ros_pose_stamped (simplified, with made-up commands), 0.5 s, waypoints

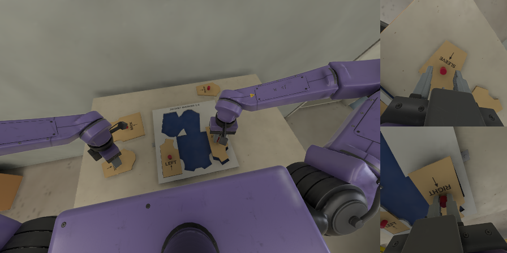R 305 -174 57, -14 3 -99, -22 -98 0, 16. L 298 265 58, -17 20 -97, 77 64 0, 46. Base. Head -11 62. Camera 112 -13 585, 46 -9 -88, -19 -98 0
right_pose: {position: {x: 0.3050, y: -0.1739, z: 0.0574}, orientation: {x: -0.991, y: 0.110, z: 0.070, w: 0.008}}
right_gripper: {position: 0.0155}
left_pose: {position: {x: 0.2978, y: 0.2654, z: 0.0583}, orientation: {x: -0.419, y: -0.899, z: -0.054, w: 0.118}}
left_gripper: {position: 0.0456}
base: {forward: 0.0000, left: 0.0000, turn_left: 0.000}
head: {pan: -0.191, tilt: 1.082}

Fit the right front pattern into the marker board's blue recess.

right_pose: {position: {x: 0.2973, y: -0.1775, z: 0.0434}, orientation: {x: -0.993, y: 0.093, z: 0.070, w: 0.007}}
right_gripper: {position: 0.0000}
left_pose: {position: {x: 0.2983, y: 0.2657, z: 0.0580}, orientation: {x: -0.419, y: -0.898, z: -0.054, w: 0.118}}
